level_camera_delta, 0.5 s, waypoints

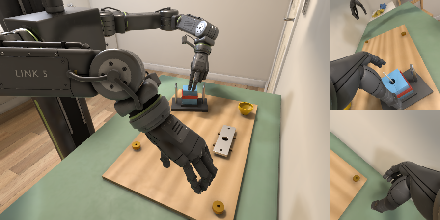R 24 290 233, 0 100 1, 90 1 -44, 58, tips 13 4 104, 18 74 105, 4 74 105, -10 75 102, -23 75 92. L 90 359 709, -23 97 3, 10 0 99, 81, tips 12 10 103, 20 -87 105, 5 -89 106, -9 -33 60, -18 -31 55. Base. Camera 1261, -2 57 82, 100 4 0

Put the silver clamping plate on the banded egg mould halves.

R500500500t500500500i500500500m500500500r500500500l500502500 L500478500500500500483t500488501i500512501m500512499r500499496l500498495 B500500500
